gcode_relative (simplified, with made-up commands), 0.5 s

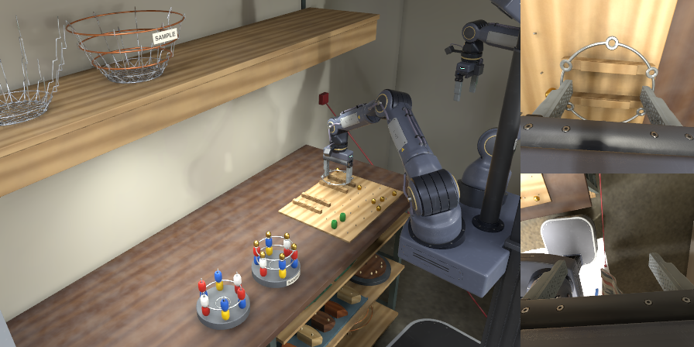R 279 -377 377, 0 0 -100, 0 -100 0, 110. L 586 -41 52, 0 0 -100, 100 10 0, 91. Base. Camera -429 1287 993, 65 -59 -48, -69 -73 -4

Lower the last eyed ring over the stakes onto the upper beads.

T1 G91 G1 X-0.2 Y0.3 Z0.2
T2 G91 G1 X-24.6 Y96.2 Z45.0 A0.1 B-0.3 C-0.8 S92.7
